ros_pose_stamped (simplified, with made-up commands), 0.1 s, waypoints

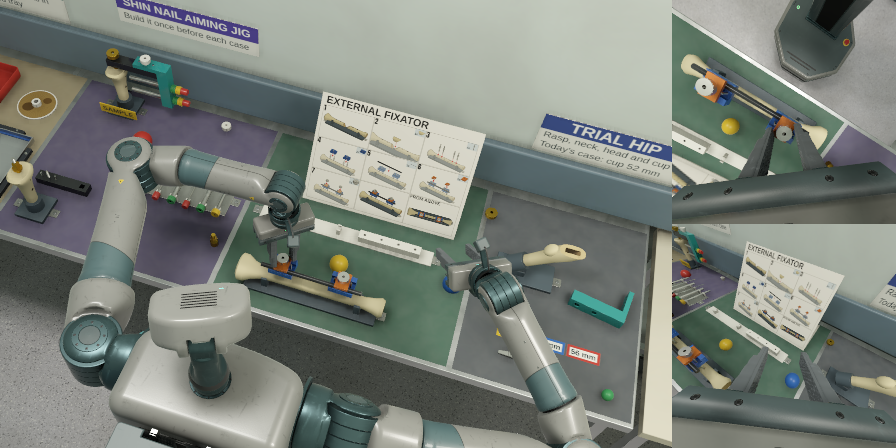R 585 -352 230, 67 37 -64, 48 -88 -1, 58. L 497 27 139, -2 1 -100, -64 77 2, 38. Base. Camera -350 -272 1635, 54 12 -83, 29 -95 6
right_pose: {position: {x: 0.5850, y: -0.3515, z: 0.2301}, orientation: {x: -0.878, y: -0.222, z: -0.410, w: 0.108}}
right_gripper: {position: 0.0581}
left_pose: {position: {x: 0.4971, y: 0.0266, z: 0.1390}, orientation: {x: 0.341, y: -0.940, z: -0.008, w: 0.008}}
left_gripper: {position: 0.0377}
base: {forward: 0.0000, left: 0.0000, turn_left: 0.000}

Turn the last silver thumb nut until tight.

right_pose: {position: {x: 0.5851, y: -0.3509, z: 0.2302}, orientation: {x: -0.877, y: -0.224, z: -0.411, w: 0.106}}
left_pose: {position: {x: 0.4978, y: 0.0270, z: 0.1388}, orientation: {x: 0.655, y: -0.756, z: -0.012, w: 0.002}}
base: {forward: 0.0000, left: 0.0004, turn_left: 0.000}
